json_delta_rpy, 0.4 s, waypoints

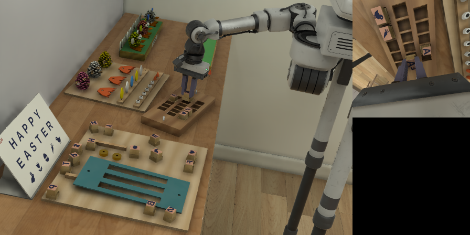R 586 -246 867, 0 0 -100, 95 -32 0, 20. Base. Camera 484 1402 1661, 7 -88 -48, -98 -15 13

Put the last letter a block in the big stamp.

{"arm": {"position": {"x": 1.3, "y": 0.5, "z": -9.2}, "grip": 0.09}, "base": {"forward": -0.1, "left": 0.0, "turn_left": 0.0}}
